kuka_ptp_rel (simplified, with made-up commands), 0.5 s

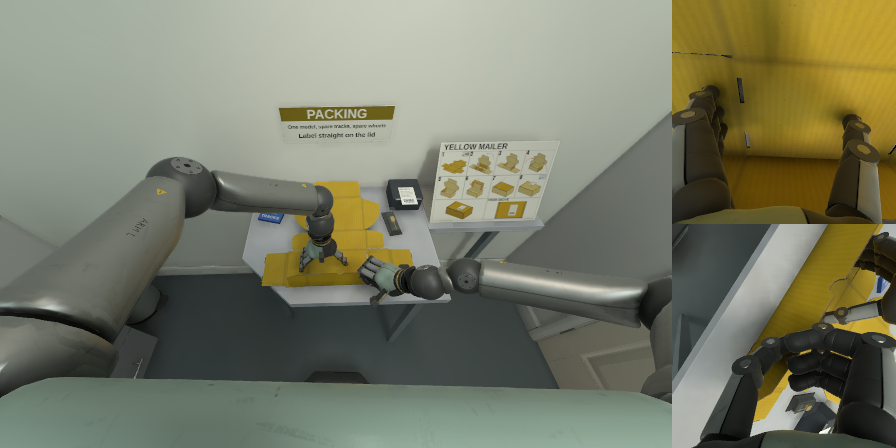R joints 50 54 -95 117 -20 -31 69, 445 -94 864, 38 47 -80, 52 61 60, 0, tips 0 5 142, 23 11 108, 0 11 108, -23 11 108. L joints 79 9 -119 74 -58 -2 -111, 524 53 817, 0 1 -100, 4 -100 -1, 126, tips 0 77 144, 23 -74 147, 0 -74 147, -23 -74 146. Torso joints 844. Base. Head 1 53. Camera 126 0 1563, 60 1 -80, 2 -100 0

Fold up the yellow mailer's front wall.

R: PTP_REL {A1 6.93, A2 2.26, A3 -5.61, A4 -15.20, A5 -10.29, A6 34.81, A7 -30.95}
R: SET_thumb({thumb_x 0.0, thumb_y -4.0, thumb_z 3.4})
L: PTP_REL {A1 -0.17, A2 0.01, A3 -0.10, A4 -0.23, A5 0.21, A6 0.03, A7 -0.19}
L: GRIP(118.5)
L: SET_thumb({thumb_x 0.0, thumb_y -1.2, thumb_z 0.0})
SET_torso({t1 1.6})
